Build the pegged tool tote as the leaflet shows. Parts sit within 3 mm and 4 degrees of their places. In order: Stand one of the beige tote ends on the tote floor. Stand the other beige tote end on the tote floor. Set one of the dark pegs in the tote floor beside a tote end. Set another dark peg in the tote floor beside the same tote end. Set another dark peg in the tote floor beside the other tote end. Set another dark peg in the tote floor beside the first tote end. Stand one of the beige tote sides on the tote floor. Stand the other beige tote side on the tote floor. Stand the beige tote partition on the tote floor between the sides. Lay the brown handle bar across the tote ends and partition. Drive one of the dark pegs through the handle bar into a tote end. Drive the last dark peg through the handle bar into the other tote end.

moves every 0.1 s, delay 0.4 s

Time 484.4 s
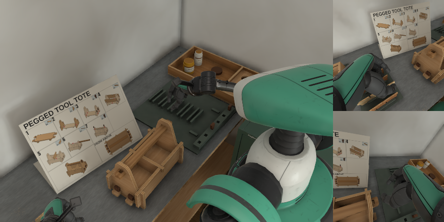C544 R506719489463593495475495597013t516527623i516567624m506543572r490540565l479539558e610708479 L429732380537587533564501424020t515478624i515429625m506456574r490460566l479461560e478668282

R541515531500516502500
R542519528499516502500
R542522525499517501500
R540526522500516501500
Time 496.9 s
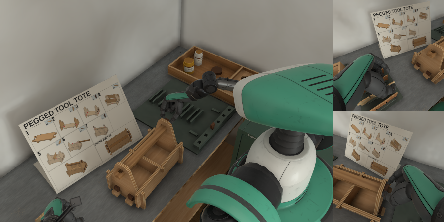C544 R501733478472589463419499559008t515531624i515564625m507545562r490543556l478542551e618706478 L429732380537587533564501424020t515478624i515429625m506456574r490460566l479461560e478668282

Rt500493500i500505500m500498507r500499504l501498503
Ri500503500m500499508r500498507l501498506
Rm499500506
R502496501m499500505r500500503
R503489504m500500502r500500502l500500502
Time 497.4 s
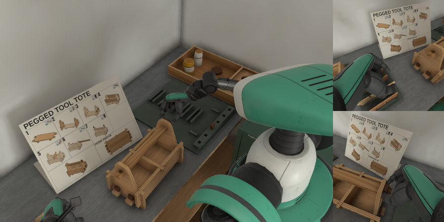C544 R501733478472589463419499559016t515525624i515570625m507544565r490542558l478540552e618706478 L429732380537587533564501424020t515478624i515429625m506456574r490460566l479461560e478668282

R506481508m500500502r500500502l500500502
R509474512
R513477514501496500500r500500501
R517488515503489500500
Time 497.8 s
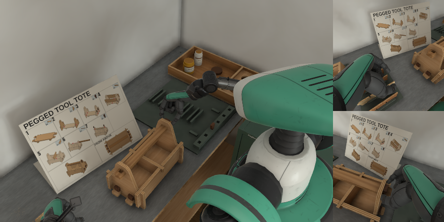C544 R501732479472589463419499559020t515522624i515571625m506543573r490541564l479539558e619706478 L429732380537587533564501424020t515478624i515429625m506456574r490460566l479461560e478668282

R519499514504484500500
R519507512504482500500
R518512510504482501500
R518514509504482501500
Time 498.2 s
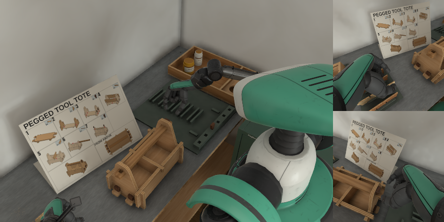C544 R506722484474589463416498555020t515522624i515571625m506543574r490541565l479539559e621701480 L429732380537587533564501424020t515478624i515429625m506456574r490460566l479461560e478668282

R518514509505482500500
R518514509505482500500
R518514509505482501500
R518514508505481501500
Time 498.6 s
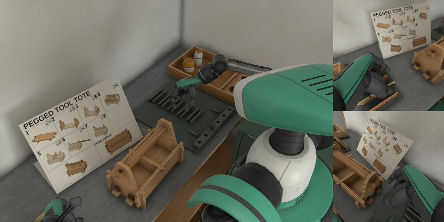C544 R514726489483591463405495531020t515522624i515571625m506543574r490541566l479539559e627696481 L429732380537587533564501424020t515478624i515429625m506456574r490460566l479461560e478668282

R518514508505481500500
R518513508504482500500
R518513508504482500500
R518513508505481500500
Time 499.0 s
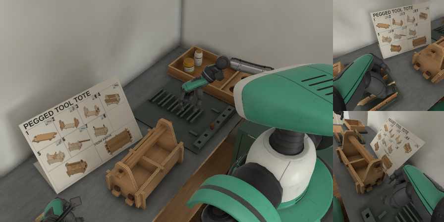C544 R523732493492594467400492503020t515522624i515571625m506543574r490541566l479539559e629696480 L429732380537587533564501424020t515478624i515429625m506456574r490460566l479461560e478668282

R518514508505481500500
R518514508505482500500
R518513509505482500500
R518513509505482500500
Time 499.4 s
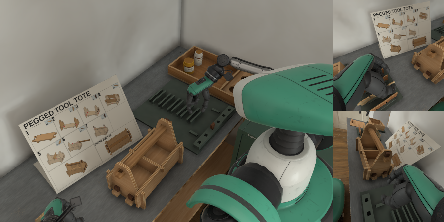C544 R531738496500596472403493475020t515522624i515571625m506543574r490541566l479539559e628698480 L429732380537587533564501424020t515478624i515429625m506456574r490460566l479461560e478668282

R518513508505482500500
R519514507505482500500
R518517507504482500500
R517522507504483500500
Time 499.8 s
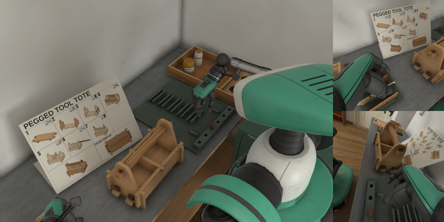C544 R539744500506598480414495449020t515522624i515571625m506543574r490541566l479539559e625699480 L429732380537587533564501424020t515478624i515429625m506456574r490460566l479461560e478668282

R512524506504487500500
R507522503502493500500
R502516501
hold
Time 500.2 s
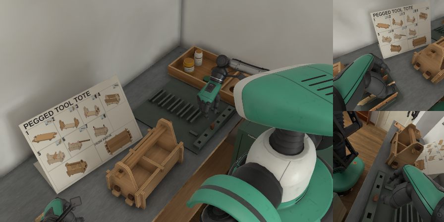C544 R547751503510599488431499428020t515522624i515571625m506543574r490541566l479539559e624700480 L429732380537587533564501424020t515478624i515429625m506456574r490460566l479461560e478668282

hold
hold
hold
R501508499500500501500
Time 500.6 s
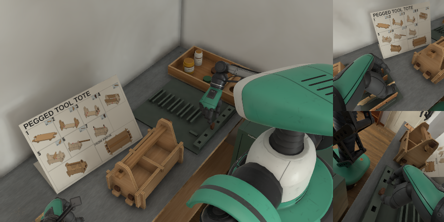C544 R550760505511599492438500422020t515522624i515571625m506543574r490541566l479539559e622702480 L429732380537587533564501424020t515478624i515429625m506456574r490460566l479461560e478668282

R501515499
R501518499
R500516500
R500510500
hold
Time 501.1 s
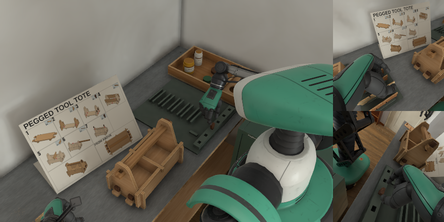C544 R550761505510599492438500422020t515522624i515571625m506543574r490541566l479539559e622702479 L429732380537587533564501424020t515478624i515429625m506456574r490460566l479461560e478668282

hold
hold
Rt500505500i500494500
Rt500510500i500489500
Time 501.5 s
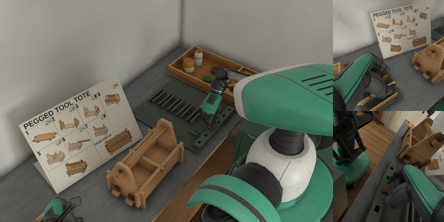C544 R550767505510599492438500422020t515522624i515571625m506543574r490541566l479539559e620705478 L429732380537587533564501424020t515478624i515429625m506456574r490460566l479461560e478668282

Rt500503500i500496499
Rt501510498i501490497m500500498r500500498l500500498
Rt500502499i500495499m500501500r500499500l501500500
Rt501511497i502488497m500500498r500500499l500500499
Rt502518494i504480493m500500497r500500497l501500497
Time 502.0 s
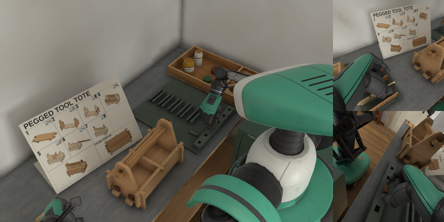C544 R550767505510599492438500422013t515527624i515566626m506543574r490541566l479539559e620705478 L429732380537587533564501424020t515478624i515429625m506456574r490460566l479461560e478668282

Rt502521493i504479492l501500497
R500497500m500500497r500500497
R500491500m500500497r500500497l500500498
R500486500m500500497l500500498
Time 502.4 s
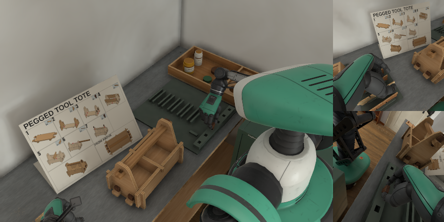C544 R550767505510599492438500422009t515529624i515562625m506544573r490540565l479539559e620705478 L429732380537587533564501424020t515478624i515429625m506456574r490460566l479461560e478668282

R500482500t503520493m500500497r500500497l500501498
R501482500
R501484500t504520493m500500497r500501498l500501498
R500490500
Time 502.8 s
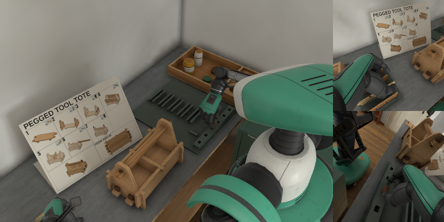C544 R550766505510599492438500422007t514530623i518561625m506544569r490540561l479539555e621704479 L429732380537587533564501424020t515478624i515429625m506456574r490460566l479461560e478668282

hold
R500499500m500501498r499501499l500501499
hold
hold
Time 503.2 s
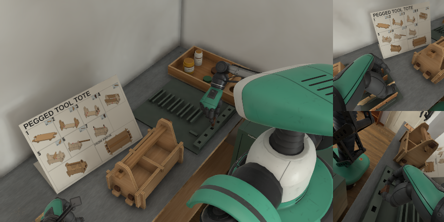C544 R550759505510599492438500422007t515530623i518561625m506544565r490540558l479540553e623702479 L429732380537587533564501424020t515478624i515429625m506456574r490460566l479461560e478668282

R497497491500502500500t504520494r500501499e506495500
R493493482500505500500
R491490473500509500500
R488487466500512501500
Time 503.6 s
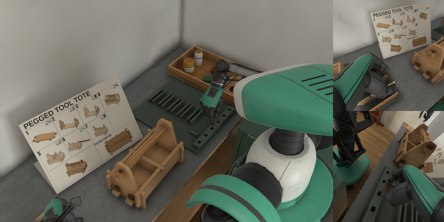C544 R550757505510599492438500422008t515530623i518561625m506545563r490542557l478541551e623701480 L429732380537587533564501424020t515478624i515429625m506456574r490460566l479461560e478668282

R485485458500514501500
R483483454500515500500
R480482454500516500500
R477482455500516500500
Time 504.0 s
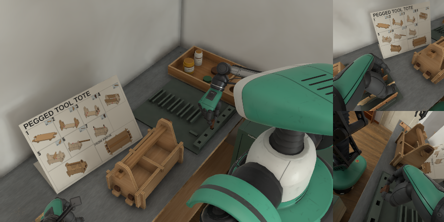C544 R547754496509599492430501428008t516530624i518561625m506545562r490542556l478541551e627699479 L429732380537587533564501424020t515478624i515429625m506456574r490460566l479461560e478668282

R475482456499516500500
R472482457499516501500
R470482460500516501500
R468482462500516501500
